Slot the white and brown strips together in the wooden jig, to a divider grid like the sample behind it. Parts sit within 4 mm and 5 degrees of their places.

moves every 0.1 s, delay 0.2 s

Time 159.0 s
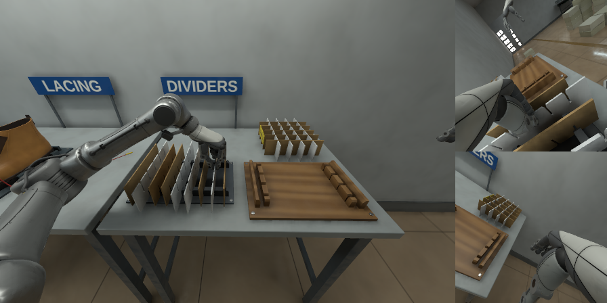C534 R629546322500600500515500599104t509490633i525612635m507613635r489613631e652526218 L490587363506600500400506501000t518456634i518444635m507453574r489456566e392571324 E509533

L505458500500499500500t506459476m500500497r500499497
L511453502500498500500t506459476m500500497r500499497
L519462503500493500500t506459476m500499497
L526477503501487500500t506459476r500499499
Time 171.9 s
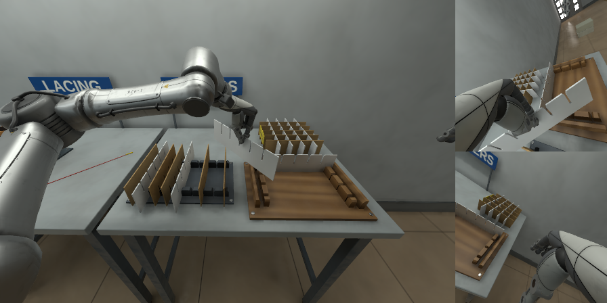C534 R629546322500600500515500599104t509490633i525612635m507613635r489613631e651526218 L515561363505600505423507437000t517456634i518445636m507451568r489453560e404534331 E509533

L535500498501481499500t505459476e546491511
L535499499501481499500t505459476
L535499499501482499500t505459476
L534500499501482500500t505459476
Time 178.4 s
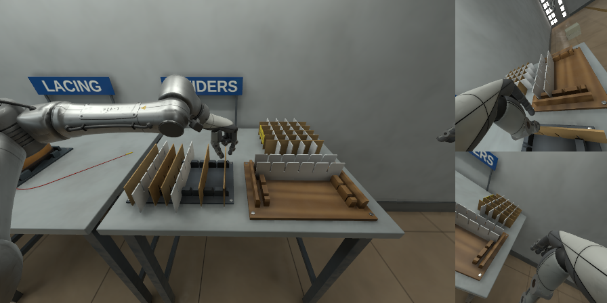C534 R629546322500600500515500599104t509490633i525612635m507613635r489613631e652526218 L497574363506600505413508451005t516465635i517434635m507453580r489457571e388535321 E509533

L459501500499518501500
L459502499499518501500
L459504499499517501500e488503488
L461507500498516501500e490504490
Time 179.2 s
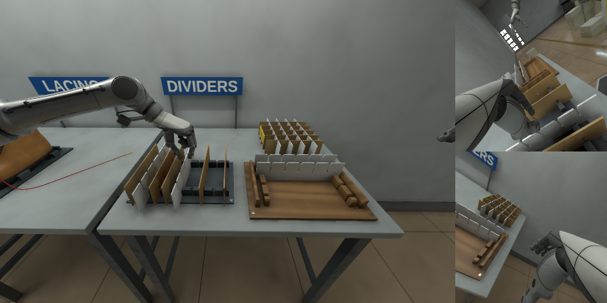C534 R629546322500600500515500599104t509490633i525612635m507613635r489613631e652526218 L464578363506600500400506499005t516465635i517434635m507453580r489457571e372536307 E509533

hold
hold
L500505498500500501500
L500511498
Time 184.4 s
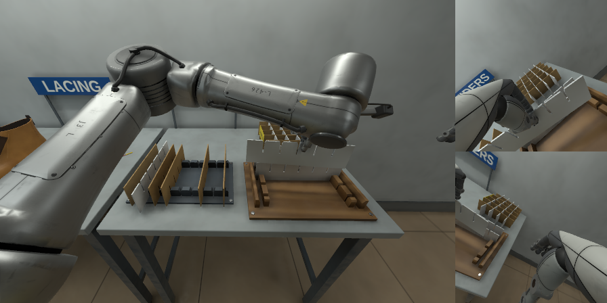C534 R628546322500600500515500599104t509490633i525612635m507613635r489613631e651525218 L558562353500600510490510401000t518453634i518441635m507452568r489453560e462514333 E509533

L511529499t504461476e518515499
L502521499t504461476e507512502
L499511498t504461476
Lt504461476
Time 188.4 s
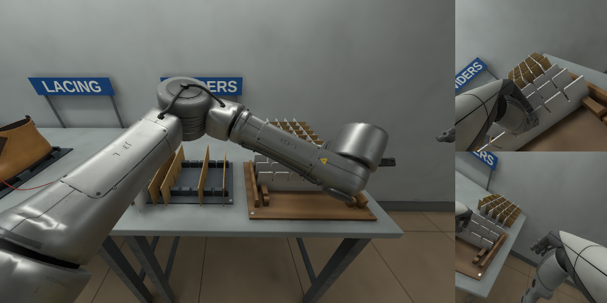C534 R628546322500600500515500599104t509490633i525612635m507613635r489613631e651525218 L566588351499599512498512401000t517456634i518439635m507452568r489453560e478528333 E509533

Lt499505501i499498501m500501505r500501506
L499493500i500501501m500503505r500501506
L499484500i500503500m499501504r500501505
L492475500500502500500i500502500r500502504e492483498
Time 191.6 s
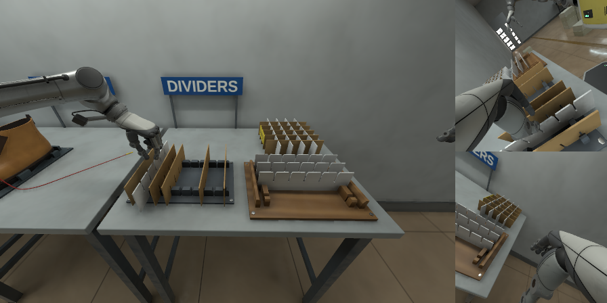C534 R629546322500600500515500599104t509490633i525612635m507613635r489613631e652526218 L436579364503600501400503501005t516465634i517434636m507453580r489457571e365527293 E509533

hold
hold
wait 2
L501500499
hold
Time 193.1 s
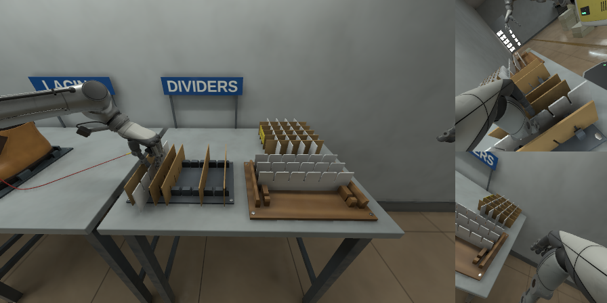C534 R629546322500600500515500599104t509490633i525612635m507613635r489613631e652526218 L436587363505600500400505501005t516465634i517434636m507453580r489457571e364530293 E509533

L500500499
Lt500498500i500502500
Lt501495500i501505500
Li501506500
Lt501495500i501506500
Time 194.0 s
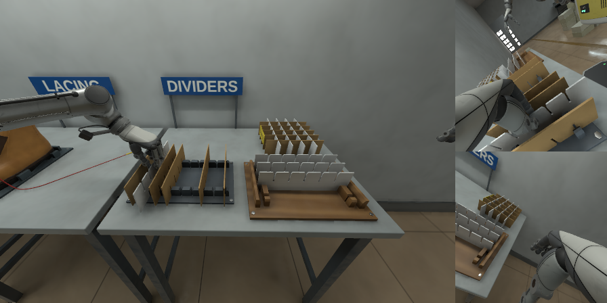C534 R629546322500600500515500599104t509490633i525612635m507613635r489613631e652526218 L436588363505600500400505501000t517459634i518441636m507453580r489457571e364530293 E509533

Lt504467484i507533482m500500496r500500497
Lt506457474i509541472
Lt506458475m500500497r500500497
L500498498t506458475i510541472m500500497r500500497
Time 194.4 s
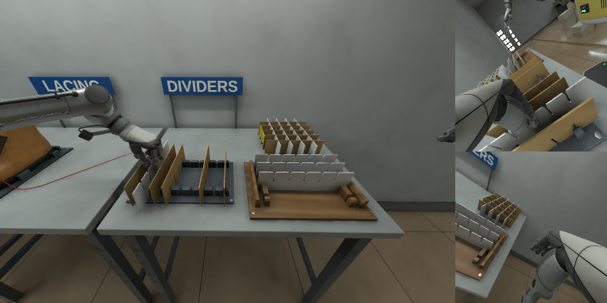C534 R629546322500600500515500599104t509490633i525612635m507613635r489613631e652526218 L436588363505600500400505501000t517457634i518444635m507453578r489457570e364530293 E509533

L500490498t505459476i509542472m500500497r500500497
L500479498t505459476m500500497r500500497
L500469499t506459476m500500497r500499497
L501461499t505460476m500500497r500499497e504488501
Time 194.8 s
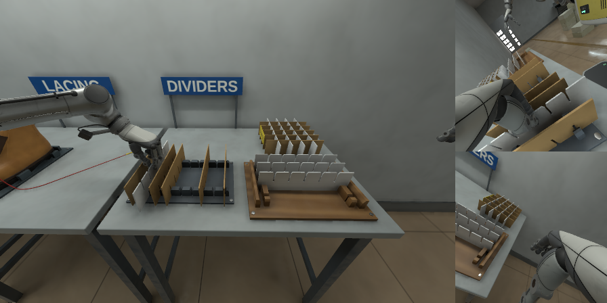C534 R629546322500600500515500599104t509490633i525612635m507613635r489613631e652526218 L436587363505600500400505501000t518456634i518444635m507453574r489457566e364530293 E509533

L507455498500499501500t505460476m500500497r500499497e506486503
L517454496500497500500t505460476m500500497r500499498e507487504
L532466493500493500500t505460476m500499498
L544481490500488500500t505460476m500499498r500498499
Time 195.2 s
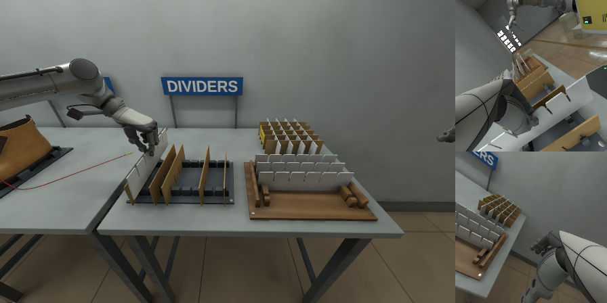C534 R629546322500600500515500599104t509490633i525612635m507613635r489613631e652526218 L437571363505600500400505501000t518456634i518444636m507453570r489455562e365525292 E509533

L550492490501484499500t505460476
L551498489501482499500t505460476
L550500489501481499500t505460476e511490511
L550500489501480499500t505460476
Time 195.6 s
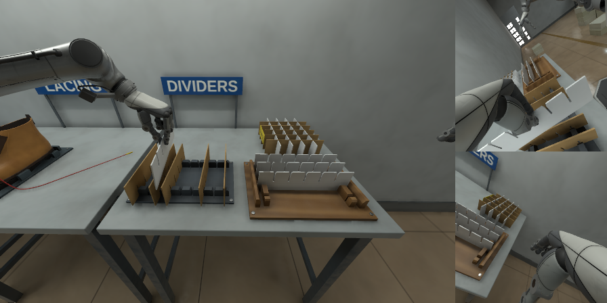C534 R629545322500600500515500599104t509490633i525612635m507613635r489613631e652525218 L455561360505600501401505484000t518455633i518444636m507452568r489454560e368521295 E509533

L550500489501481498500t505460476
L551500489502481498500t505460476
L551500489502481498500t505460476
L551500489501481498500t505460476
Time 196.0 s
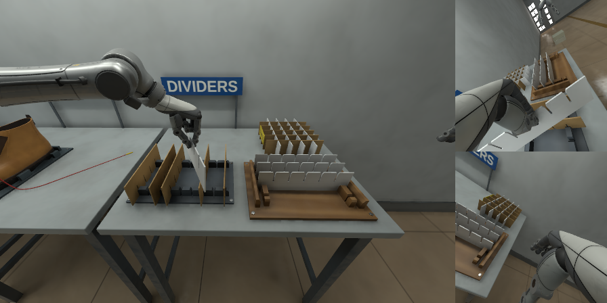C534 R629546322500600500515500599104t509490633i525612635m507613635r489613631e652525218 L476561356504600503410505457000t518455633i518444636m507452568r489453560e374517302 E509533

L550500489501481499500t505460476
L550500489501481499500t505460476i509543471e549490533
L550500489502481499500t505460476e556488531
L550499489502481499500t505460476e561488528
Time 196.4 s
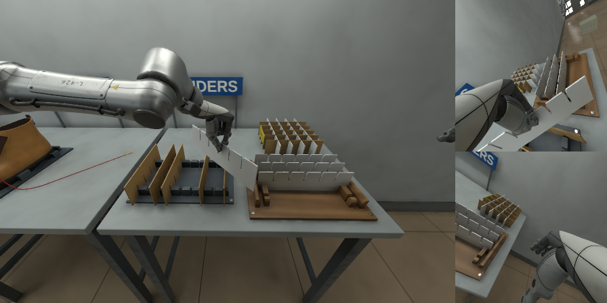C534 R629546322500600500515500599104t509490633i525612635m507613635r489613631e652525218 L499561352504600505426506433000t518455633i518444636m507452568r489453560e389514315 E509533

L550499489501481499500t505460476e566487523
L549500489501481499500t505460476e569487517
L549500489501481499500t505460476e571488511
L549499489501481499500t505460476e572488505
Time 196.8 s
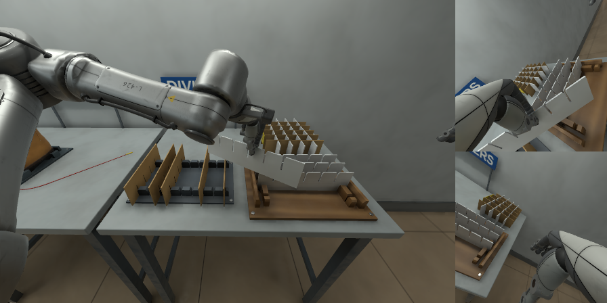C534 R629546322500600500515500599104t509490633i525612635m507613635r489613631e651525218 L521561347503600508448508415000t518455633i518444636m507452568r489453560e416508327 E509533

L549498489501482499500t505460476e572490499
L549499489501482499500t505460476e572492493
L550503490501482499500t505460476e572497488
L548507490501484499500t505460476e568503486
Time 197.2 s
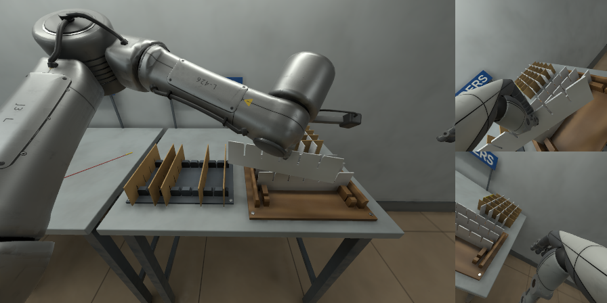C534 R628546322500600500515500599104t509490633i525612635m507613635r489613631e651525218 L543562343501600509475509404000t518455633i518444636m507452568r489453560e447503329 E509533

L538519491501489499500t505460476e553512491
L526530494501495499500t505460476e537518497
L512530497t505460476
L502522499t505460476
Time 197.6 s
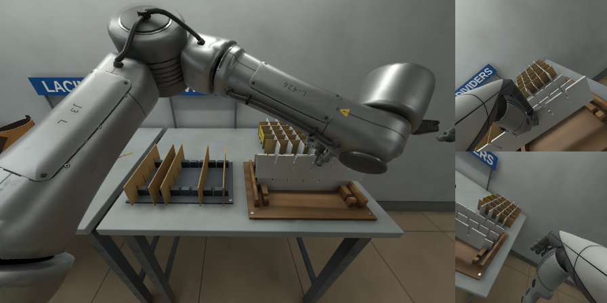C534 R628546322500600500515500599104t509490633i525612635m507613635r489613631e651525218 L563566340500600510498510401000t518455633i518444636m507452568r489453560e474503325 E509533

L498511499t505460476
Lt505460476
Lt505460476
Lt505460476
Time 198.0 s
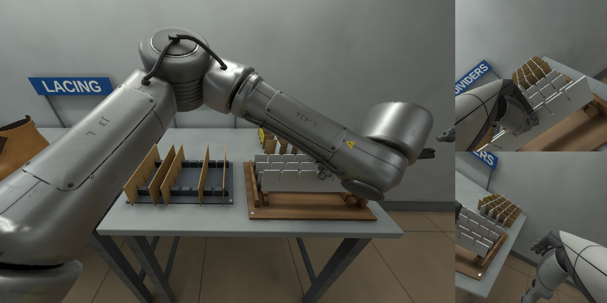C534 R628546322500600500515500599104t509490633i525612635m507613635r489613631e651525218 L566576339500599510499510401000t518455633i518444636m507452568r489453560e480509325 E509533

Lt504460476
Lt504460476
Lt504460476
L498498499t504460476
Lt504460476
Lt504460477
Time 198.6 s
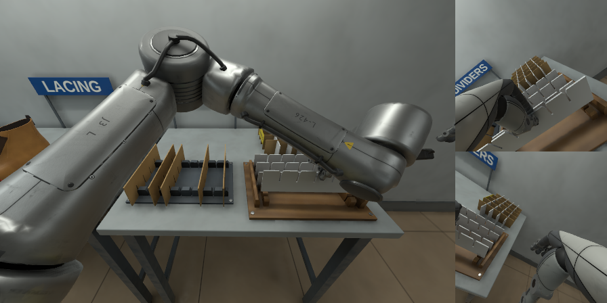C534 R628546322500600500515500599104t509490633i525612635m507613635r489613631e651525218 L566576339500599510499510401000t518455633i518444636m507452568r489453560e479509326 E509533

Lt504460477
Lt504460476
L498501499501499500500t504460476
L498505498502498501500t504460476
L498506498t504460477
L499503499t504460477
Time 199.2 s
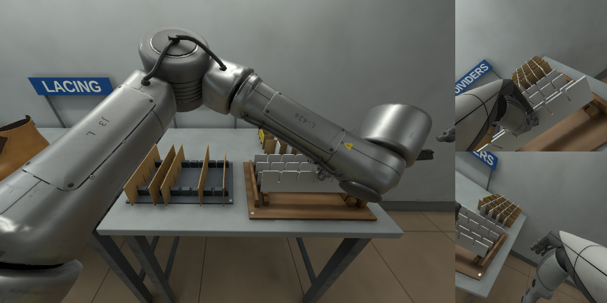C534 R628546322500600500515500599104t509490633i525612635m507613635r489613631e651525218 L566577339500599511500511401000t518456633i518444636m507452568r489453560e479509326 E509533

L499504500t504460477
L499507500t504460477
L499511499t504460477
L499514499501500500500t504460477
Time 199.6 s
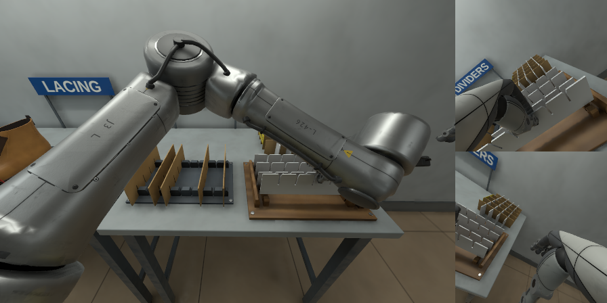C534 R628546322500600500515500599104t509490633i525612635m507613635r489613631e651525218 L566579339499599512500512401000t518456634i518444636m507452568r489453560e481510326 E509533

L499514499t504460477
L499512499t504460477
L498509499t504460477
L498505499t504460477
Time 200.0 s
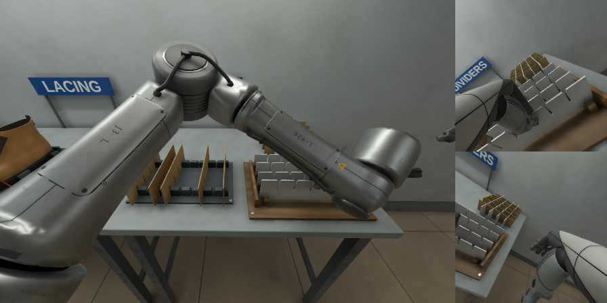C534 R628546322500600500515500599104t509490633i525612635m507613635r489613631e651525218 L566586339499599513500513401000t518456634i518444636m507452568r489453560e482514327 E509533

Lt504460477
Lt504460477
Lt504460477
Lt504460477
Lt504460477
Lt501478491i504524489
Lt500499500i500501500
Lt500501500i500499500
hold
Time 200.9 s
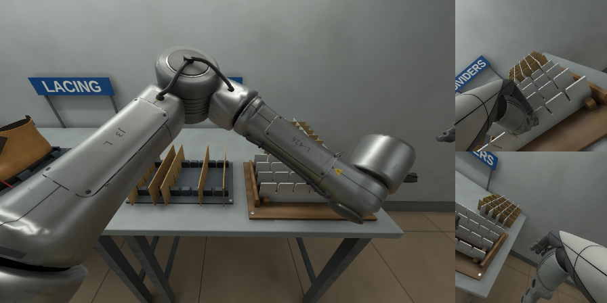C534 R628546322500600500515500599104t509490633i525612635m507613635r489613631e651525218 L566588339499599513500513401000t518456634i518444636m507452568r489453560e482515327 E509533

Lt500500499i500500499
Lt500500499i500499499
Lt499504499i499495499m500500501
Lt499507500i499492499m500500502r500502505
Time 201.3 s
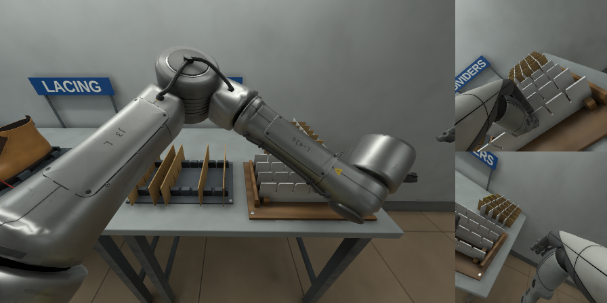C534 R628546322500600500515500599104t509490633i525612635m507613635r489613631e651525218 L566588339499599513500513401000t517458634i518441636m507452568r489453560e482515327 E509533

Li499493500m500501508r500503507
Lt499503501i499497501m500501505r500503507
L499494499m500501508r500501506
L499483499m500500506e499490496
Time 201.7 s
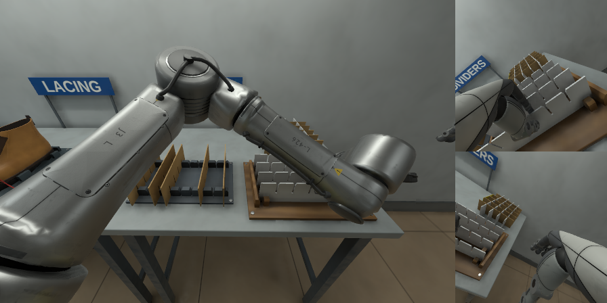C534 R628546322500600500515500599104t509490633i525612635m507613635r489613631e651525218 L566588339499599513500513401005t516464634i517435635m507452571r489455565e482515327 E509533

L493475502500502500500r500500503e489485498
L484471505499507500500e474484503
L476475508499512500500m500500501e462487508
L472485510499516500500
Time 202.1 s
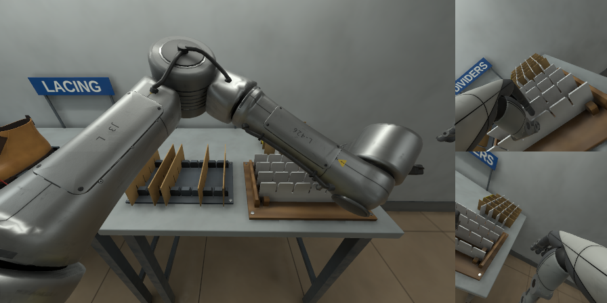C534 R628546322500600500515500599104t509490633i525612635m507613635r489613631e651525218 L565582339499599513499513401005t516465634i517434636m507453579r489457571e480511326 E509533

L471494511499518501500
L471498511499519501500
L471499511499519501500
L471499510499519500500
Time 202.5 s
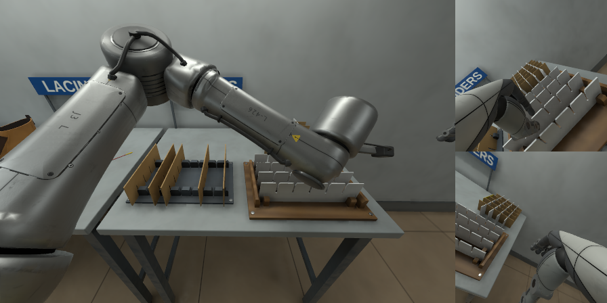C534 R628546322500600500515500599104t509490633i525612635m507613635r489613631e651525218 L554575344501599512477512403005t516465634i517434636m507453580r489457571e461508331 E509533

L471499510499519500500e451508503
L471499511499519501500e452507500
L471499511499519501500e454508498
L471499511498519500500e455508495
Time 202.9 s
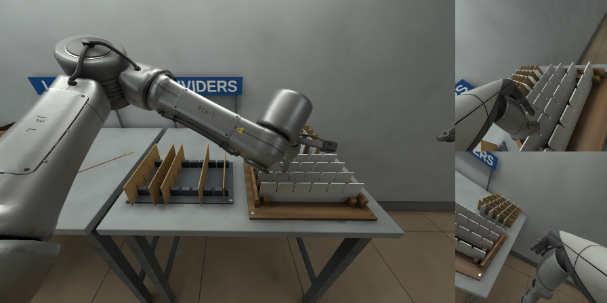C534 R628546322500600500515500599104t509490633i525612635m507613635r489613631e651526218 L542574348503599510450510414005t516465634i517434636m507453580r489457571e439511333 E509533

L471500511498519500500e458507493
L471500511499519500500e462505491
L471499511499519500500
L471499511499519501500
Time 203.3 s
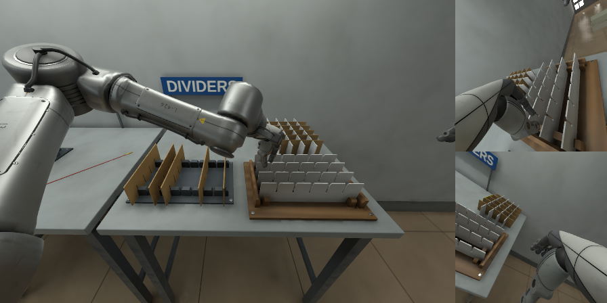C534 R629546322500600500515500599104t509490633i525612635m507613635r489613631e651526218 L530575353505600507427508432005t516465634i517434636m507453580r489457571e419514331 E509533

L472499511499519501500
L472499511499519501500
L471500511499519501500
L471501511499519501500
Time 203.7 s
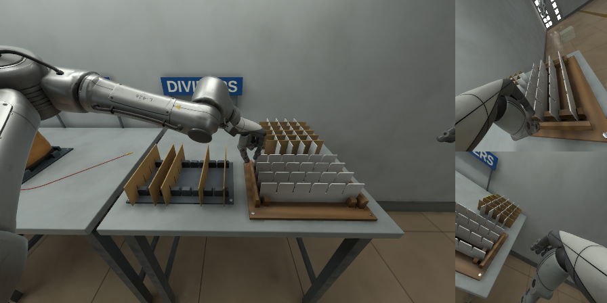C534 R629546322500600500515500599104t509490633i525612635m507613635r489613631e652526218 L518575358506600504411507456005t516465634i517434636m507453580r489457571e406514326 E509533

L471503511499519501500
L471506510499519501500
L476509508499517501500
L484513505500512501500
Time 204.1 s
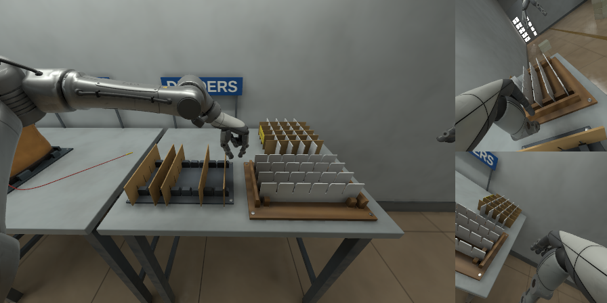C534 R629546322500600500515500599104t509490633i525612635m507613635r489613631e652526218 L506576363506600501402506483005t516465634i517434636m507453580r489457571e398518323 E509533

L492512502500506501500
L497506500
hold
L499499499500500500500
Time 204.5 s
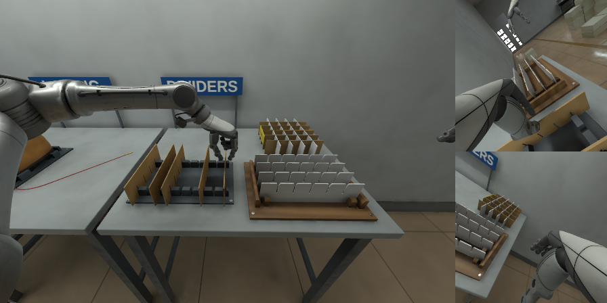C534 R629546322500600500515500599104t509490633i525612635m507613635r489613631e652526218 L499581366505600500400505501005t516465634i517434636m507453580r489457571e396525324 E509533

hold
hold
L498505500
L498511500
L499515500e501505502
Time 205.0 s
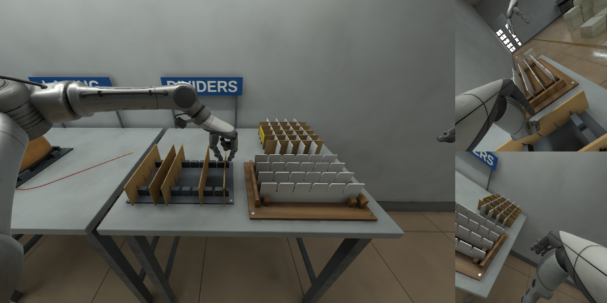C534 R629546322500600500515500599104t509490633i525612635m507613635r489613631e652526218 L498581366505600500400505501005t516465634i517434636m507453580r489457571e396525324 E509533

L499514500e502504502
L499510499
L499506499
hold
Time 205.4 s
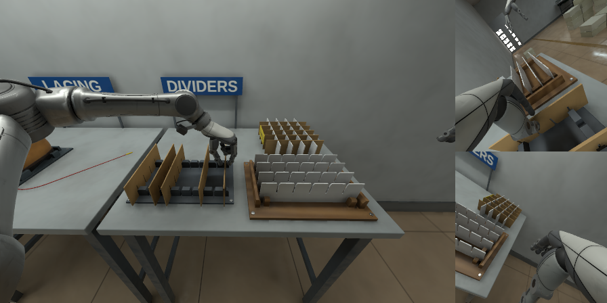C534 R629546322500600500515500599104t509490633i525612635m507613635r489613631e652526218 L498587366505600499400505501005t516465634i517434636m507453580r489457571e396527325 E509533

hold
Lt500498500i500503500
Lt501495500i501506500
Li501506500
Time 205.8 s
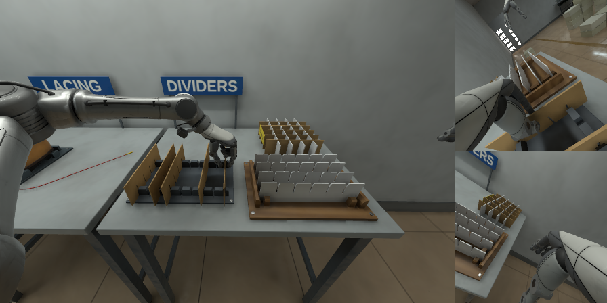C534 R629545322500600500515500599104t509490633i525612635m507613635r489613631e652526218 L498588366505600500400505501005t516465634i517434636m507453580r489457571e396528325 E509533

Lt501495500i501506500
Lt501496500i501506499
Lt501496500
Lt500493498i501508497
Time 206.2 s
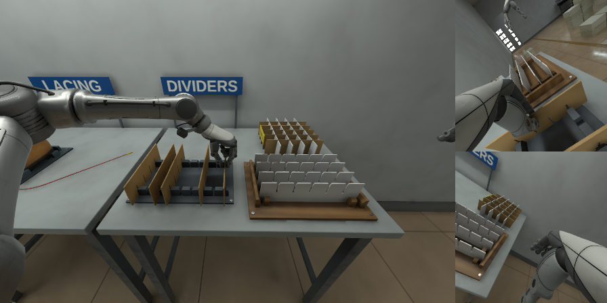C534 R629545322500600500515500599104t509490633i525612635m507613635r489613631e652526218 L498588366505600500400505501000t517459634i518441636m507453580r489457571e396528325 E509533

Lt502476490i504524489m500500497r500500497
Lt505462479i508538477
Lt506459475i510542472m500500496r500500497
Lt506459475i509542472m500500497r500500497
Lt505460476m500500497r500500497
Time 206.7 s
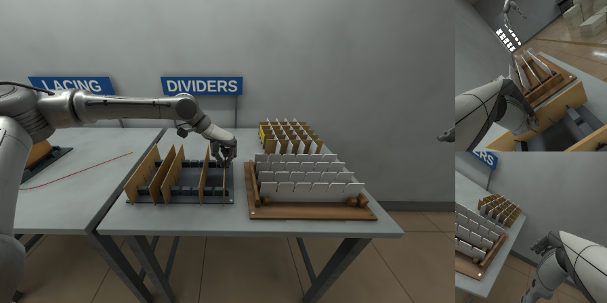C534 R629546322500600500515500599104t509490633i525612635m507613635r489613631e652526218 L498588366505600500400505501000t517456634i518444635m507453578r489457569e396528325 E509533

Lt505461476m500500497r500500497
Lt505461476m500500497r500500497
Lt505461476m500500497r500499497
L499498499t505461477m500500497r500499497
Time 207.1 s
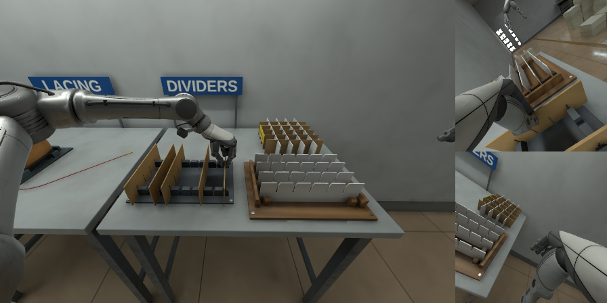C534 R629545322500600500515500599104t509490633i525612635m507613635r489613631e652526218 L498588366505600500400505501000t518455633i518443635m507453574r489457566e396528325 E509533

L500490498t505461477m500500497
L500480498501500499500t505461477m500499497r500499498
L500470499t505461476
L501463499t505461476r500498499e504485498
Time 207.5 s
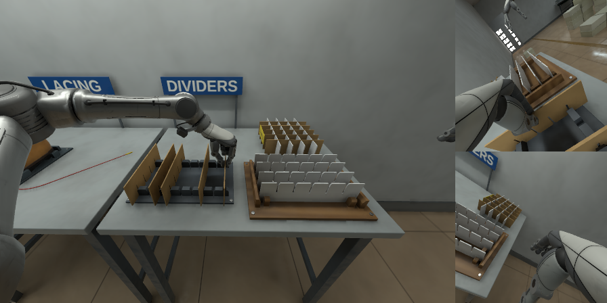C534 R629546322500600500515500599104t509490633i525612635m507613635r489613631e652526217 L498587366505600500400505501000t518455633i518443635m507453570r489456562e396527325 E509533

L510458498t505461476i510543471e512481501
L522457497t505461477e521481505
L536466495t505461477e532484511
L547478494t505461477e538488514
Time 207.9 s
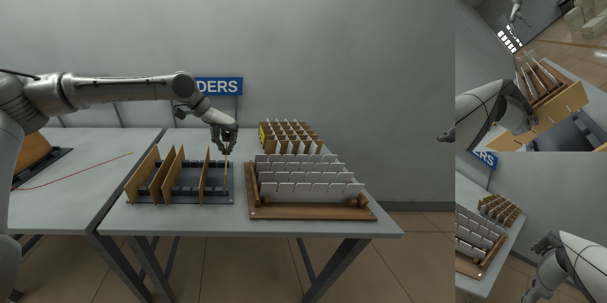C534 R629546322500600500515500599104t509490633i525612635m507613635r489613631e652526218 L501572366506600500400506501000t518455633i518443635m507452568r489454560e397521324 E509533

L551490494500500499500t505461477e542492515
L552496494t505461477e543497515
L553498494500500498500t505461477e544498513
L553499493t505461477e546498511
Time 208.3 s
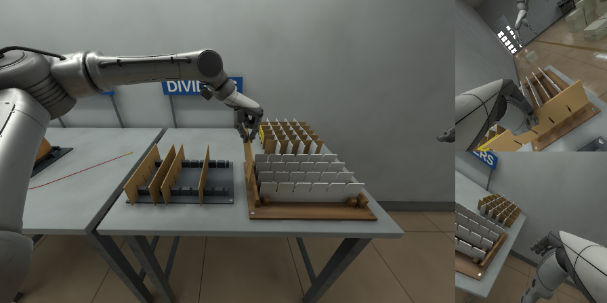C534 R629546322500600500515500599104t509490633i525612635m507613635r489613631e651526218 L519562364506600500400506501000t518455633i518443635m507452568r489453560e412515329 E509533

L553500493501500498500t505461477e546500509
L553500494t505461477e547500506
L552500494501500498500t505461477e549501504
L552499494t505461477e549502501
